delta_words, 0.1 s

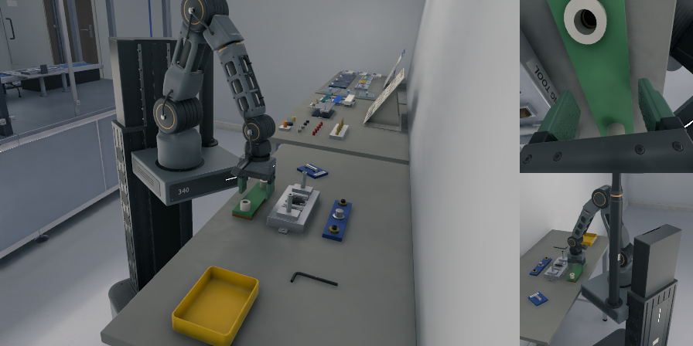R 16 480 940, 1 100 -1, -94 1 35, 72. Base. Camera 520, 2 41 91, 100 -6 0

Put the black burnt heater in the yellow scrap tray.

R right 22 up 32 near 3 close 12 B500500500
